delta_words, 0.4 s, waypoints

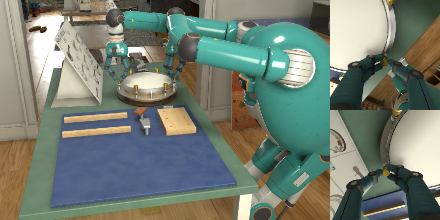R -189 480 1406, 0 100 0, 99 0 -13, 8, tips 0 -13 145, 12 12 146, -12 12 147. L 43 480 1450, 0 100 0, 73 0 69, 8, tips 0 13 145, 12 -11 146, -12 -12 146. Base. Camera 568, 0 41 91, 100 0 0

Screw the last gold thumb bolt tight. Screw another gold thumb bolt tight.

R right 1 up 1 away 1 cw 52 close 8t500509496i500493498m500492497 L left 1 up 1 near 2 cw 52 close 8t500491496i500507497m500505498
